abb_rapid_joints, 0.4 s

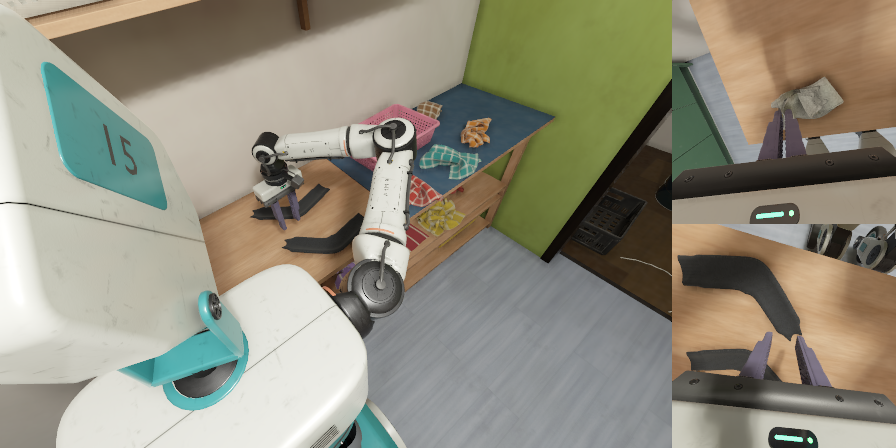R joints 115 53 -115 99 -76 83 -143, 470 -290 111, 0 0 -100, -9 100 0, 40. L joints 101 31 -99 111 94 -94 72, 404 141 90, 2 19 -98, -12 -98 -19, 5. Torso joints 301. Base. Camera -134 -81 773, 56 -35 -75, -60 -79 -9
T_ROB_R: MoveAbsJ [114.9,52.8,-115.5,99.5,-76.2,82.5,-142.6], vmax, fine, tool0;
T_ROB_R: g_MoveTo 40.4;
T_ROB_L: MoveAbsJ [100.9,30.6,-99.0,110.7,94.4,-93.9,72.2], vmax, fine, tool0;
T_ROB_L: g_MoveTo 5.4;
Set_torso [301.3];
Set_base [0.0,0.0,0.0];

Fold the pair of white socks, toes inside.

T_ROB_R: MoveAbsJ [114.8,52.8,-115.5,99.5,-76.2,82.5,-142.6], vmax, fine, tool0;
T_ROB_L: MoveAbsJ [100.6,13.6,-101.8,98.8,96.9,-101.6,83.6], vmax, fine, tool0;
T_ROB_L: g_MoveTo 0.2;
